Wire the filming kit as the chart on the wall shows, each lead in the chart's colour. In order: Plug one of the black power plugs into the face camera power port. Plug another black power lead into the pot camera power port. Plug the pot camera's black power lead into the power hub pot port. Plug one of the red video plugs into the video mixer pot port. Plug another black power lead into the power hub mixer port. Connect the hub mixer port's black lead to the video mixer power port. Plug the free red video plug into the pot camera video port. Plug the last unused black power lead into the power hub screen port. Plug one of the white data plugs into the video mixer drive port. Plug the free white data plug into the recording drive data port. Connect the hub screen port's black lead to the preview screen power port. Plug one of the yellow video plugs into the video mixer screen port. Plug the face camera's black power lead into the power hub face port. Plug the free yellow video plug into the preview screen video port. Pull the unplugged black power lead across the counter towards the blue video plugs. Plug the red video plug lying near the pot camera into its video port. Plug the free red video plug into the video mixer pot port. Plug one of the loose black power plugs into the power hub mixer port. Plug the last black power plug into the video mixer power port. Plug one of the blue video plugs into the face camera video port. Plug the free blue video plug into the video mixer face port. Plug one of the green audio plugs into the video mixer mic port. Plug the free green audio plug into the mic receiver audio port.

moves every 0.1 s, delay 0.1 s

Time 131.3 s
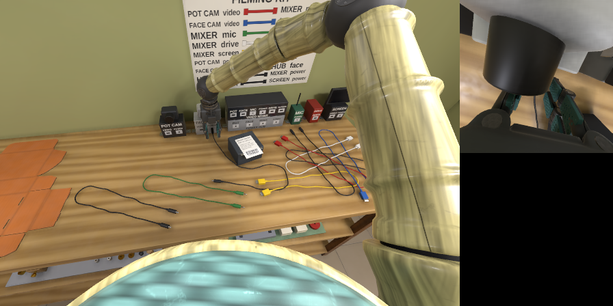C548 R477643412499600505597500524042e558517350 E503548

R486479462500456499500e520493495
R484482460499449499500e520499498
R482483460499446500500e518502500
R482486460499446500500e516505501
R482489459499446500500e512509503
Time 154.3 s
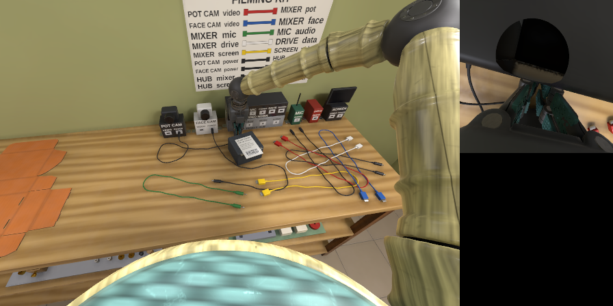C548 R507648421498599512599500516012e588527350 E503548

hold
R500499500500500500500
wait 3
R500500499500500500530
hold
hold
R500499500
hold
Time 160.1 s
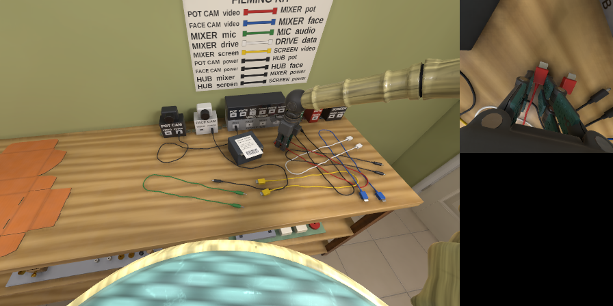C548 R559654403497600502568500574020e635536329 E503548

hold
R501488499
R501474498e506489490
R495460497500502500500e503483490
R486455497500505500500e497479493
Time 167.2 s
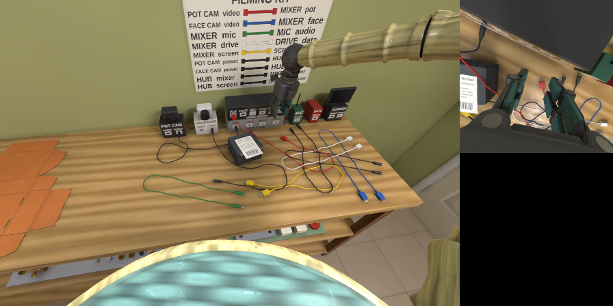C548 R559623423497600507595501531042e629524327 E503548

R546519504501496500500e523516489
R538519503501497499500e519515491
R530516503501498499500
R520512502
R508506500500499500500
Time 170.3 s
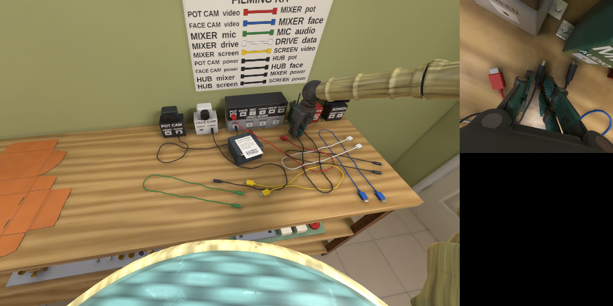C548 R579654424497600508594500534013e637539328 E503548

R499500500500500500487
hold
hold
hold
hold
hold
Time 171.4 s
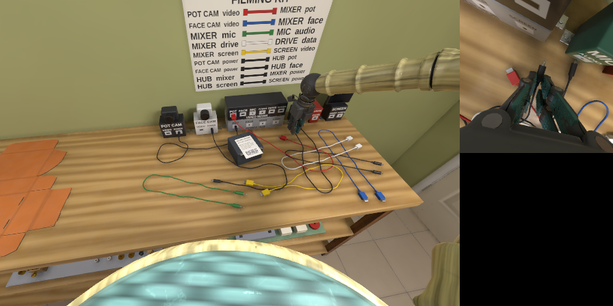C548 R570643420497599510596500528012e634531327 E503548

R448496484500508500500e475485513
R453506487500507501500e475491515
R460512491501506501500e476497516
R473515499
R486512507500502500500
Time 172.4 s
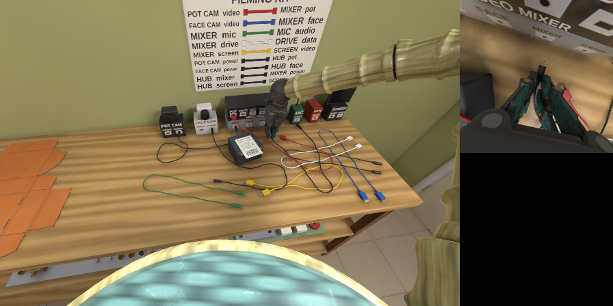C548 R545648416498599511599500516012e619528337 E503548

R500500501
R497499506
R492499511
R491500512
R492500511501500500500
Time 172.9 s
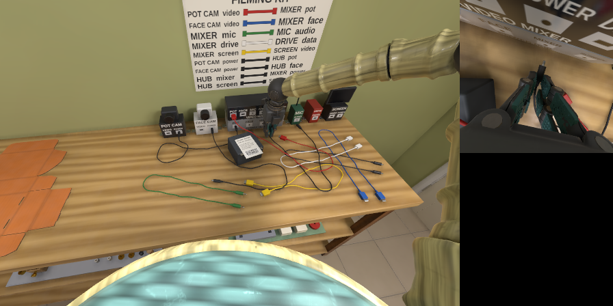C548 R543648420499599511599500516012e616529339 E503548

R495499509e497505504
R498499507
R500500506
R499500504
R499499503
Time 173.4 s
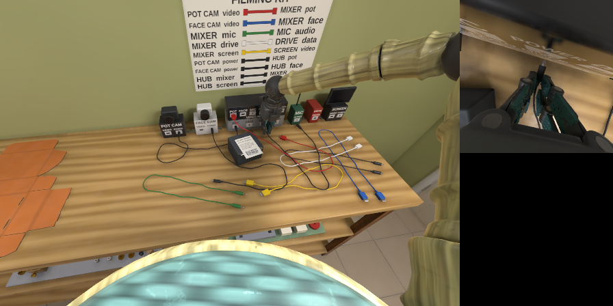C548 R542648424498599512599500516012e615531340 E503548

R499499504
R499500505
R499499506
R499499507
R498500508
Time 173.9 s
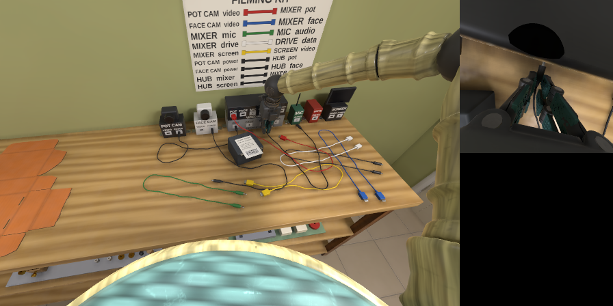C548 R542648426498599511599500516012e613532342 E503548

R498500509
R498500510
hold
R498500506
hold
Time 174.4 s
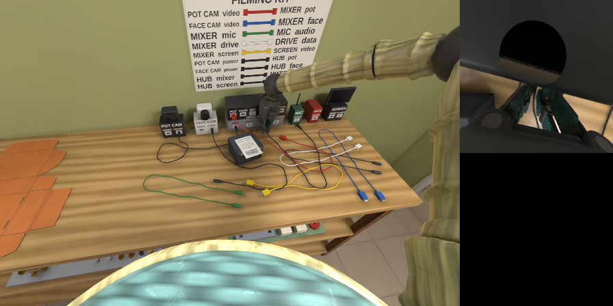C548 R541648427499599510599500516012e612532343 E503548

hold
R499500503
R499500500
R499500499
R500499498
hold
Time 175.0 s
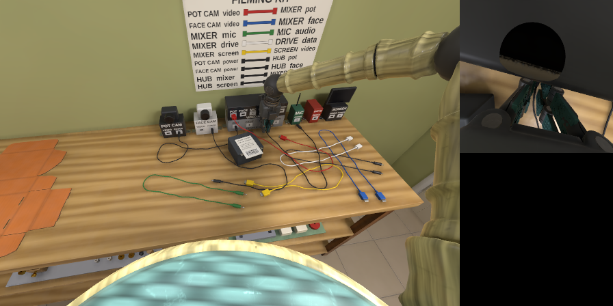C548 R541648426499599512599500515012e613531342 E503548

hold
R499499499
hold
hold
R500499499
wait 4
R500499499500500500530
hold
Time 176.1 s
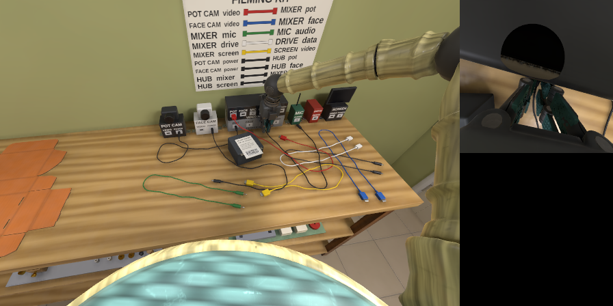C548 R541648426498599512599500516012e613531342 E503548

hold
R499500500
R499498500
R500486496
R501472493
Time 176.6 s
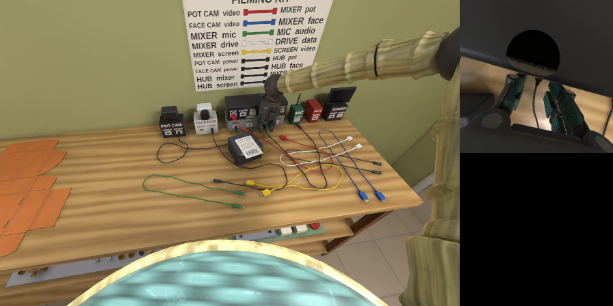C548 R541647426498599512599500516042e613530341 E503548

R504459492500499500500e511481485
R511454491499498500500e518481480
R529465488498495500500e529488475
R546479488498493500500e537497473
R556489498497491499500e535507478
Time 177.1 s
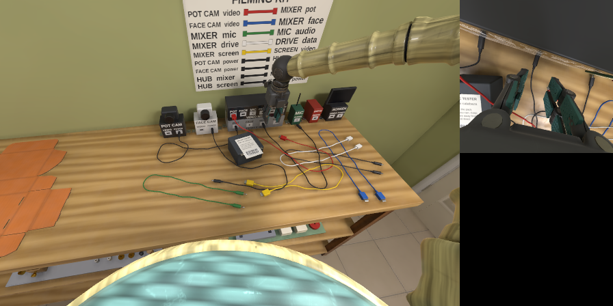C548 R551628421498599511598500521042e626522329 E503548

R557495511496490499500e526513487
R553500523496490499500e516517496
R549504527497491499500e510519501
R546506523498492499500e508518502
R542508517499492498500e507515501
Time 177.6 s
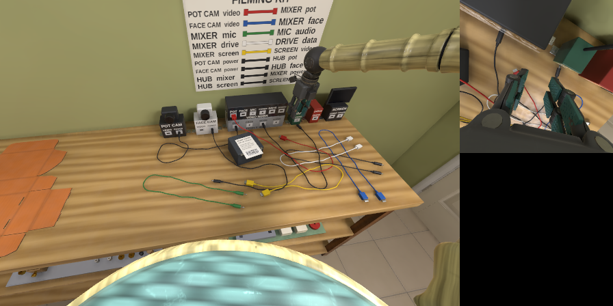C548 R579627430497600505592501538042e635531326 E503548

R534508511499494498500
R524507506499496499500
R512503503
hold
hold
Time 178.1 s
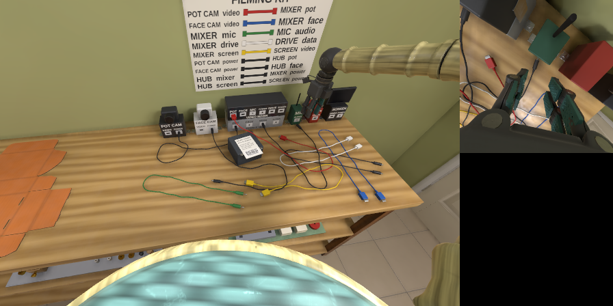C548 R593630434498600503589501546042e637535326 E503548

R498501500500500499491
R497511500
R496522500501502500500
R495532500501503500500e498513507
R494537500500503500500e497518509
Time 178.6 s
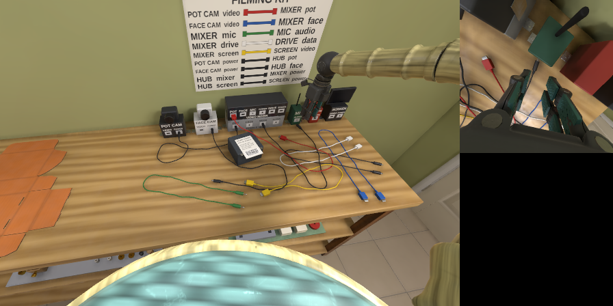C548 R592637434498600503590500544033e636538328 E503548

R495537500e497518509
R497533499500502500500e497515508
R498523499e498510505
R499515499e499507503
R499507500
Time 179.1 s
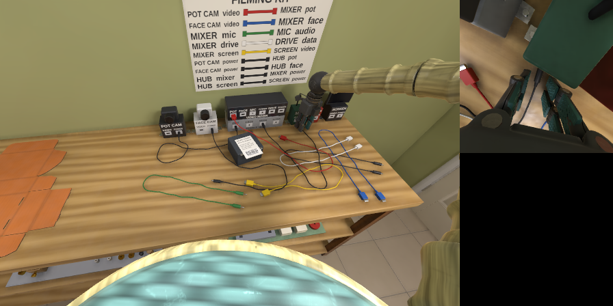C548 R590654434499600503591500541033e634545332 E503548

hold
hold
R499500500500500500467
hold
hold
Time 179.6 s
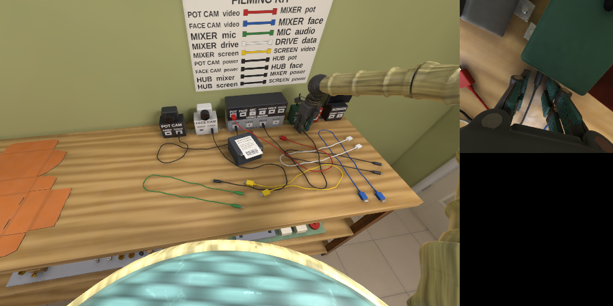C548 R590655434498600503591500541019e634545333 E503548

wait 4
R500500500
hold
hold
R500488498
R498475496
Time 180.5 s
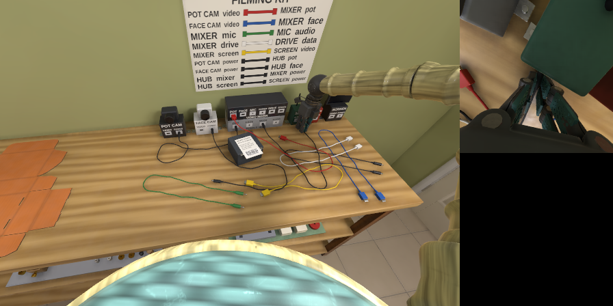C548 R590655434498600503591500541012e634544332 E503548

R490463493501501500500e503479490
R482458490500503500500e501477490
R477456489499504499500e498476492
R473458489499504500500
R468464487499505500500
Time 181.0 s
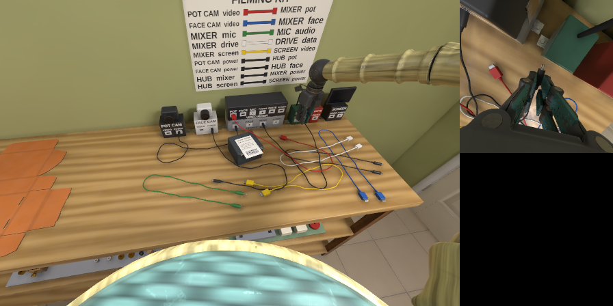C548 R582634430499600504593499537012e634531327 E503548

R463470485500506500500
R458481483500506500500e487482501
R454492481499507500500e485487505
R453502481499507500500e482490508
R454507482500507501500e480491510
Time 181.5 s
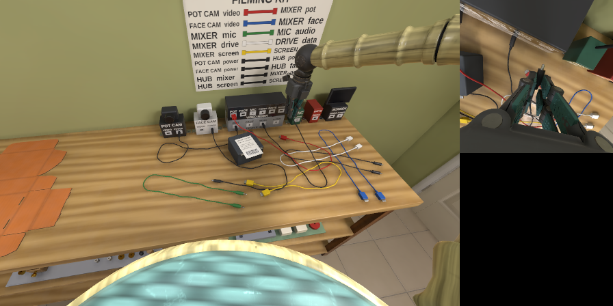C548 R560623421500600504597499526012e626521328 E503548

R460513485500506501500e481495511
R469515491500505500500e483500512
R479515500499503500500
R489512507500502501500
R496506506500501501500
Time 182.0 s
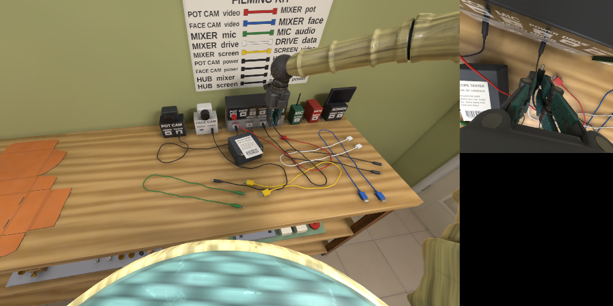C548 R543630416500600503599499517012e617521334 E503548

R499501501
hold
hold
R495500507
R490500512
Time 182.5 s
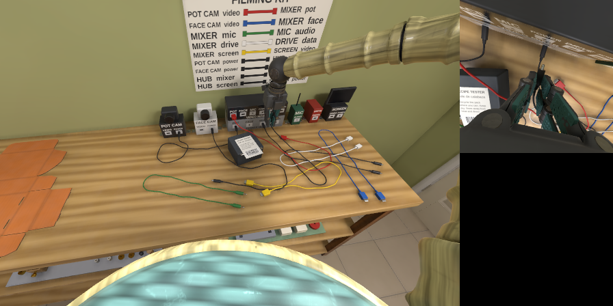C548 R543631417500600503599500516012e616522336 E503548

R490500513
R492499511
R496499509
R498499507
R499500506
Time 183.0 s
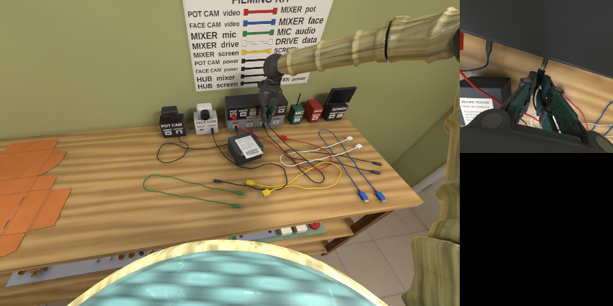C548 R539631424500600503599500516012e611523339 E503548

R499500504
R499499503
R499499504
R499499505e499504502
R498500505e499504502
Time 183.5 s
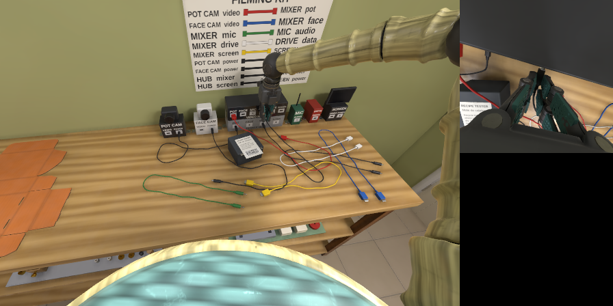C548 R539631426500600503599500516012e610524340 E503548

R498500506e499503502
R498500507
R498500508
R498500509
R498500509
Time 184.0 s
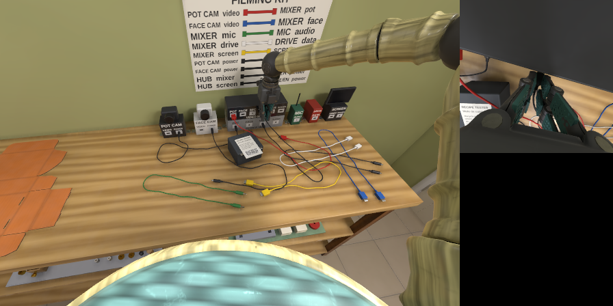C548 R538631428500600502599500516012e609526342 E503548

hold
hold
R499500502
R499500499
R499500498
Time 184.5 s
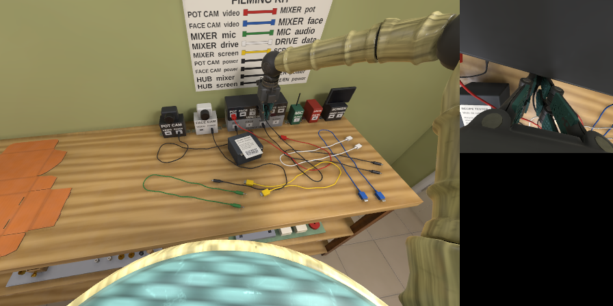C548 R538631428500600503599500516012e609525341 E503548

R499500497
hold
hold
R499499499500500500500
hold
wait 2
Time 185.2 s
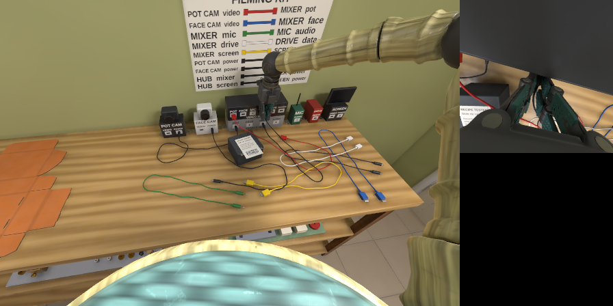C548 R538631428500600504599500516012e609525341 E503548

hold
R500499499
hold
hold
R500499499500500500530
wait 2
R499500500
R500498499
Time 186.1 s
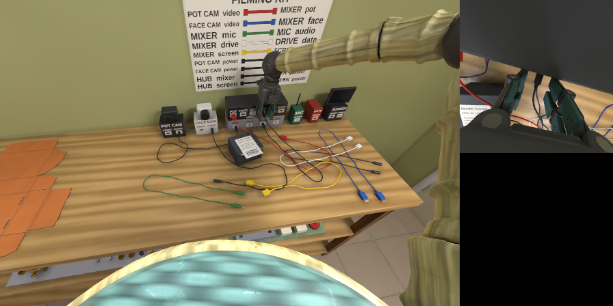C548 R538631428500600504599500516042e610525341 E503548

R503488493500497500500
R509479487500490500500
R524477486501474500500e531497481
R537483488501460500500e543508477
R543493491501455501500e544516478
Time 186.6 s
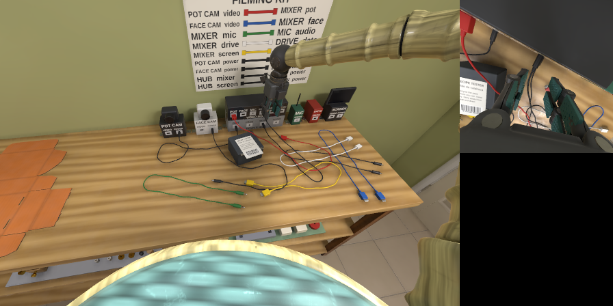C548 R548622423498600505587499550042e622523333 E503548

R541502492500455501500e540520480
R536512492500458501500e534523484
R533523493500462501500e528526488
R526526495500471501500e520523492
R518524496500480500500e513519496
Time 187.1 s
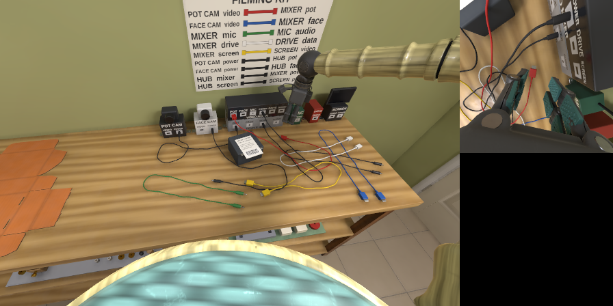C548 R567630419493600502531500595042e639535324 E503548

R509515498501489500500e507510498
hold
hold
hold
R500509498499502500500
